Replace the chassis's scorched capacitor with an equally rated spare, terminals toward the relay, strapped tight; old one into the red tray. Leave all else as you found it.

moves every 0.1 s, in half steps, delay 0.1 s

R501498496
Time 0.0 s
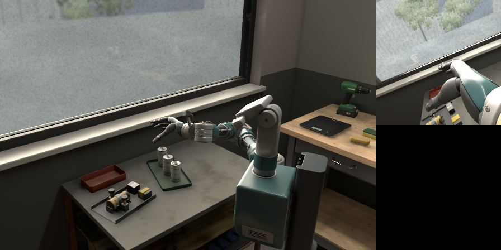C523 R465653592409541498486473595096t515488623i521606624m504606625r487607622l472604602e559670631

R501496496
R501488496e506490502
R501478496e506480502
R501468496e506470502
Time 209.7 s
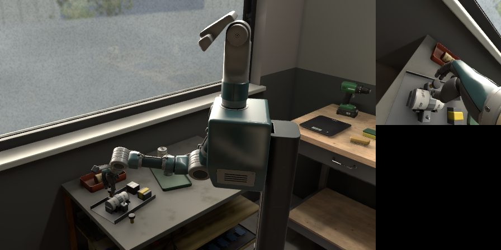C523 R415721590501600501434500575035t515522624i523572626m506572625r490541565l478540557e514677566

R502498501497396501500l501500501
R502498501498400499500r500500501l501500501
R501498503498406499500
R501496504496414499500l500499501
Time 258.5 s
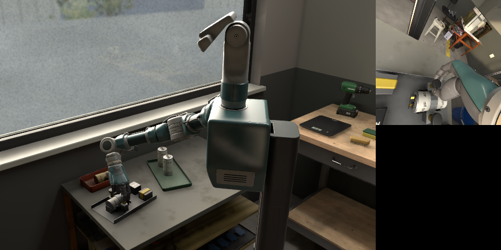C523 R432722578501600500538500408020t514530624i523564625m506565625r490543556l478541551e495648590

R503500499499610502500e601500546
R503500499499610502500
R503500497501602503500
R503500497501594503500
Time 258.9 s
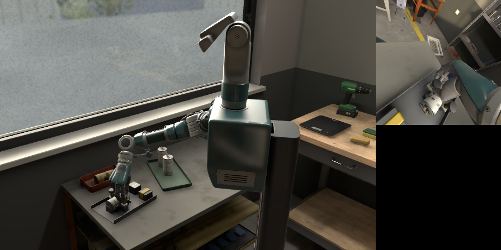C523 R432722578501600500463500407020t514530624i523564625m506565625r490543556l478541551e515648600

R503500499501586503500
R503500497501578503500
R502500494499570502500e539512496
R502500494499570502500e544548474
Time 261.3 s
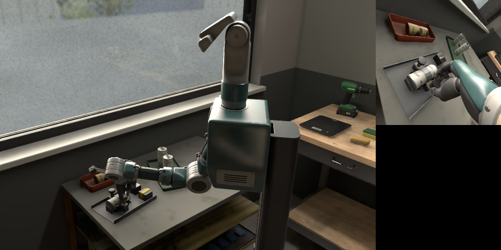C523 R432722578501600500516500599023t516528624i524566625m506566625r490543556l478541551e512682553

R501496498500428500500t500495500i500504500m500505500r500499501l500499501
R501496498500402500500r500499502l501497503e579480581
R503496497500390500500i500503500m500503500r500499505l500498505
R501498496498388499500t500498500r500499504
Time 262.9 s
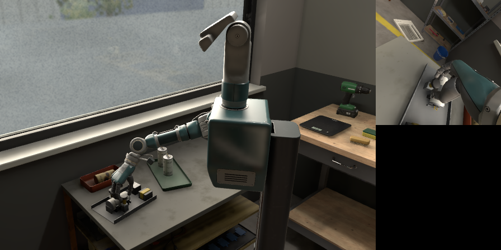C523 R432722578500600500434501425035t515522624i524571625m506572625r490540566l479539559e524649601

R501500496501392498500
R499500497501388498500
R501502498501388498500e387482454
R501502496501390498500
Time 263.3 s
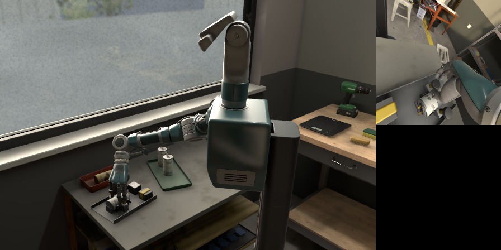C523 R432722578500600500507500400035t515522624i524571625m506572625r490540566l479539559e504651593

R503500499501422498500
R503500499501466498500
hold
hold
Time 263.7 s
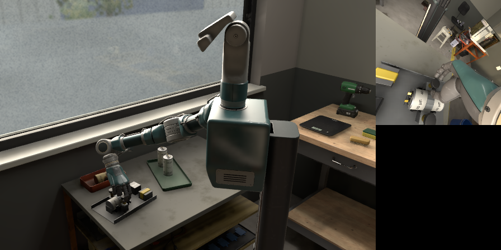C523 R431722577500600499559499419035t515522624i524571625m506572625r490540566l479539559e490648586

R503498499502500501500
hold
R503498497502502501500t500503500i500497500m500496500
R504498499500510500500t500509500i500492500m500491500
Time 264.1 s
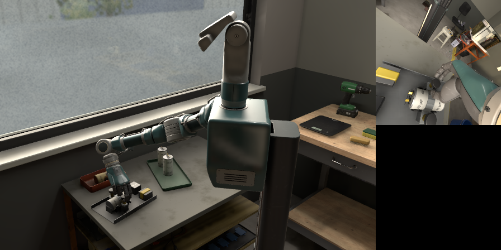C523 R432722578500600499559500419035t515522624i524571625m506572625r490540566l479539559e490648586

R506498502500520500500t500511500i500489500m500488500
R504498501500536500500i500492500m500496500
R503498499502556501500t500502499i499501500m500499499
R503500499502582501500t501508497i499499499m500496497r500501498l500500498e570506539
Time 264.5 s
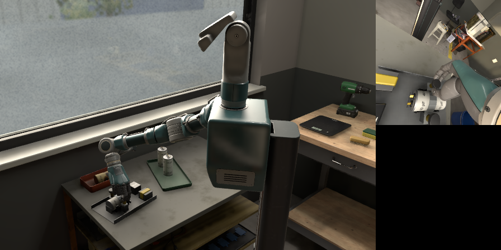C523 R432722578500600499546499411021t515528625i524564626m506565626r490540566l479539559e493648588

R503500499501602503500t502512496i499496498m500493497r500500497l501500497
R503498499501610503500m500494497
R503498499499610502500t502512497i499493498m500491497r500500497l501501497
R503498499499602502500r500500497
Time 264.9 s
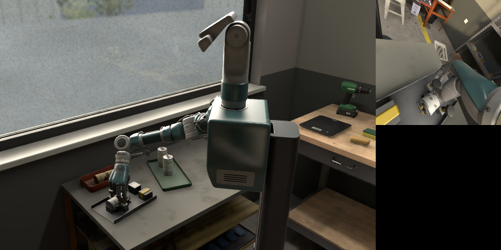C523 R432722578501600501478501402020t515530624i524565625m506565625r491540563l479539557e512650597

R503498499501594503500l500500498
R503498497501586503500r500500497l500500498
R503498497501580503500e547500504
R502498494501576503500m499492497r499501497l500501498e546536481
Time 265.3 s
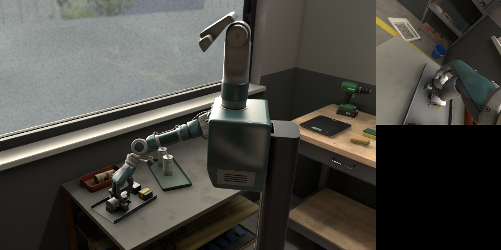C523 R432722578501600500419501441020t516530624i524565625m507565625r491540560l479540554e527647603

R500498494501578503500e546564460
R502498494501582503500
R500498494502588501500r500501499l500501499
R499498496502600501500
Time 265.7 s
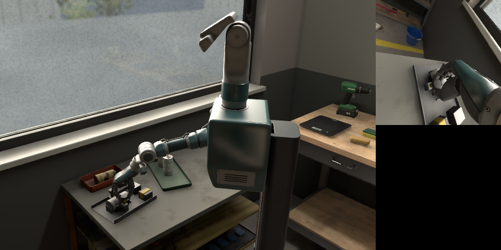C523 R433723578500600499400500496020t515530624i524565625m506565625r490541557l478541552e536657596

R501496496501608503500
R501496498501612503500r500502499
R501498498502612501500
R501496498503612499500
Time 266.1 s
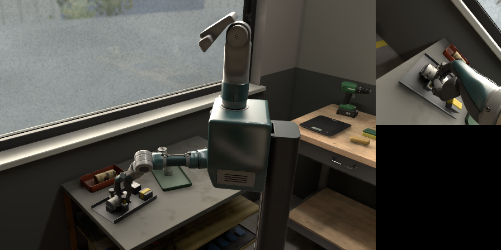C523 R433723578500600499426501567020t516529624i524565625m506564625r490542556l478541551e535676576

R501496498503612499500
R501498498503612499500e399510414
R501496496503598499500e409494444
R501496496503556499500
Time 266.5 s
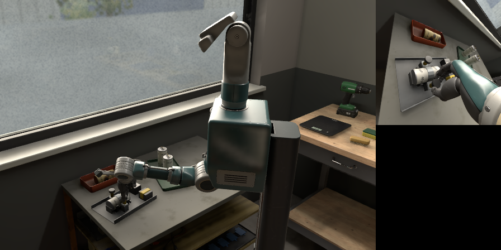C523 R433723578500600499500501600020t516529624i524564625m506564625r490543556l478541551e517683554

Rt500513496m500494498
R503496497500502500500
hold
Rt500509498i499496499m500496499
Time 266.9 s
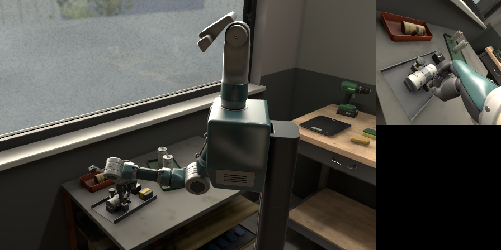C523 R433723578500600499524501597020t516529624i524564625m506564625r490543556l478541551e510682550

R501498496502498501500t500502500i500499500m500499500
R501498496502494501500t500499500i500501500m500501500
R501496496500486500500t500498500i500501500
R501496498500476500500t500498500i500502500m500502500
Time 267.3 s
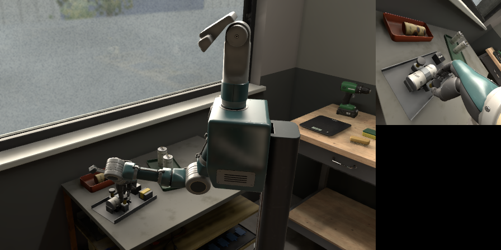C523 R433723578500600500521500598023t516528624i524566625m506565626r490543556l478541551e511682550

R501494498500464500500t500497500i500502500m500502500
R501494496500448500500t500495500i500505500m500506500r500499502l500499502
R501496498500422500500r500497503l500499504e566492565
R503498499499400497500r500498506l500499503
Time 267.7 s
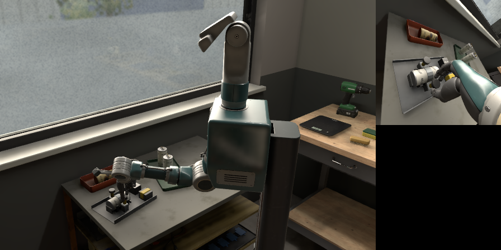C523 R432722578500600500488500599031t516524624i524570625m506570626r490542557l478541552e517683555

R503498499499390497500r500499503l501499505
R501498496498388499500t499499500r500500502e571446606
R501498496497388501500r500500502l501499504
R501498496497392501500l500500502
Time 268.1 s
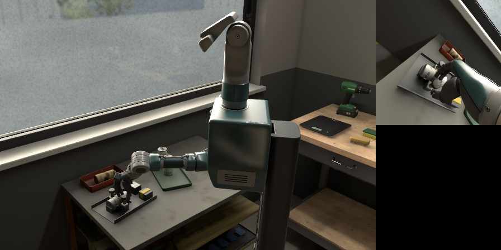C523 R433722578501600500420501560035t515522624i524571625m506572626r490540561l479539558e533676575

R501498496498396499500r500500502
R500498500498402499500r500500502l500500501
R501496503497414501500r500500502
R501496504497424501500r500500502e468432549
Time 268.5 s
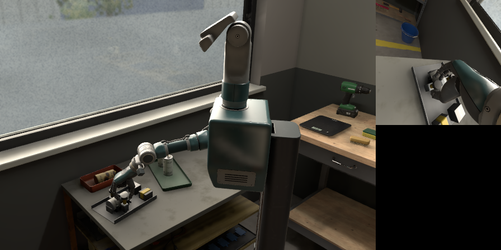C523 R433722577501600501401501488035t515522624i524571625m506572626r490540564l478539560e536658596

R501496503498428499500
R501496503498428499500
R500498500498424499500
R499498497498420499500
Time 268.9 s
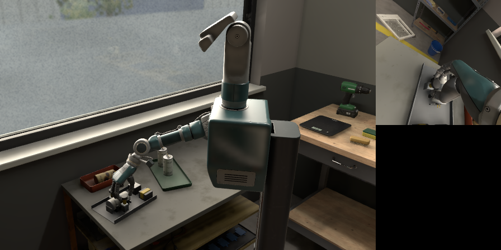C523 R433722578501600500422501438035t515522624i524571625m506572626r490540566l479539560e529648602

R499498497498408499500
R501498498500394500500
R501498498500390500500
R501500496498390499500
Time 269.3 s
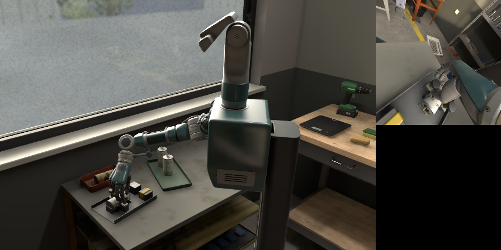C523 R432722578500600500482500402035t515522624i524571625m506572626r490540566l479539560e514651597

R501502496501388498500e389480453
R501502498503396499500
R502500501503434499500
R504500499501476498500
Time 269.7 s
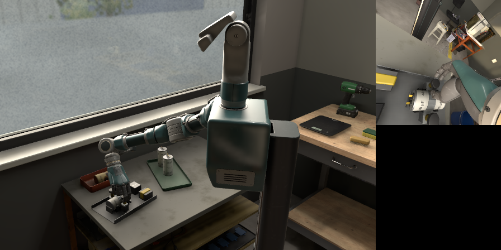C523 R432722577500600499555500417035t515522624i524571625m506572626r490540566l479539560e493648588

hold
hold
R503498499502508501500t500503500i500497500m501496499
R502498501502518501500t500508500i500491500m501491499
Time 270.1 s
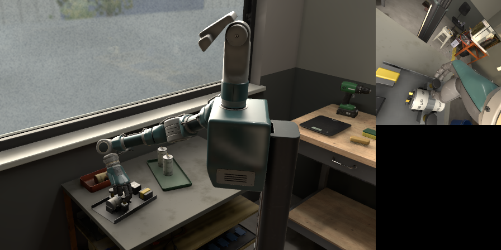C523 R432722578500600499558499419035t515522624i524571625m506572626r490540566l479539560e490648586

R504498501502534501500t500512500i500488500m500488500
R505498497500552500500t500508500i500495500m500493500
R504500499500578500500t501501499i499500499m500500499l500500499
R502502501501600503500t502506497i499499498m500499497r500500497l500500497e587508544
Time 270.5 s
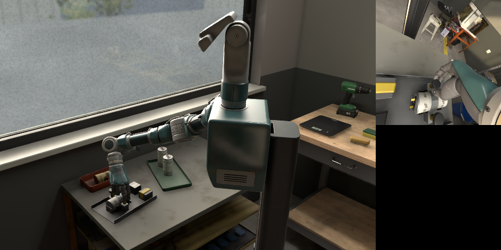C523 R432722578500600500530500405021t514528625i524564626m507565626r490540566l479539560e496649590

R503500499501610503500t502511496i499496498m499496497l501500497
R503498499501610503500r500500497
R503498497499604502500t501510497i499493498m500493498r500500497l501501498
R501498498501598503500t501510498l501501498
